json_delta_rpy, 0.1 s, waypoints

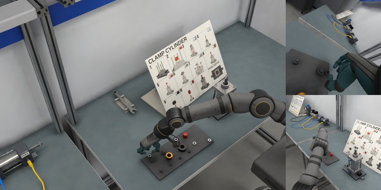R 453 511 26, 0 0 -100, 48 88 0, 13, tips 14 21 91, 14 57 91, 5 37 63. Base. Camera -191 990 1220, 56 -40 -72, -61 -79 -3

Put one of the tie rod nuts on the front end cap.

{"arm": {"position": {"x": -0.9, "y": 1.2, "z": -3.9}, "rotation": {"roll": 0.1, "pitch": -0.1, "yaw": 0.7}, "grip": 0.15, "thumb": {"thumb_x": 0.1, "thumb_y": -0.1, "thumb_z": 0.0}, "index": {"index_x": 0.2, "index_y": 0.0, "index_z": 0.4}, "middle": {"middle_x": 0.0, "middle_y": 0.1, "middle_z": 0.1}}, "base": {"forward": -0.1, "left": -0.5, "turn_left": 0.0}}
